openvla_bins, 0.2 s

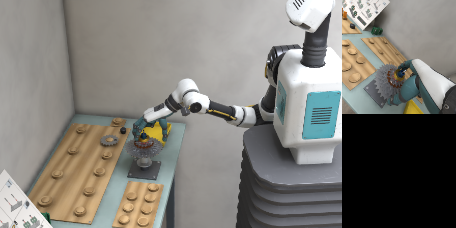R -74 85 1910, -17 85 49, -98 -8 -20, 90, tips 15 -5 124, 24 99 125, 6 99 126, -10 40 66, -22 39 59. Base. Camera 1208, 0 -85 -52

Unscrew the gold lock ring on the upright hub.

128 128 128 127 132 129 240 128 128 128 128 128 128 128 128 128 128 128 128 128 128 128 128 128 128
